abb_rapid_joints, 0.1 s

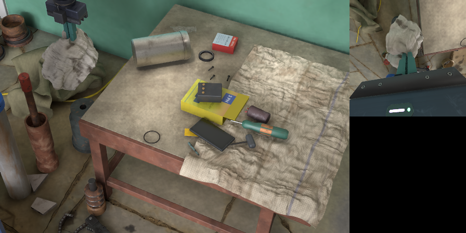R joints -20 58 1 106 -3 16 -1, 762 154 212, 0 0 -100, 41 -91 0, 2. Camera 172 -1022 1246, 44 51 -74, 76 -65 0
MoveAbsJ [-20.0,57.6,0.8,106.0,-2.6,16.2,-1.3], vmax, fine, tool0;
g_MoveTo 2.4;

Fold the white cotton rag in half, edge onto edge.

MoveAbsJ [-21.5,61.5,0.6,104.4,-2.3,13.9,-0.3], vmax, fine, tool0;
g_MoveTo 0.1;
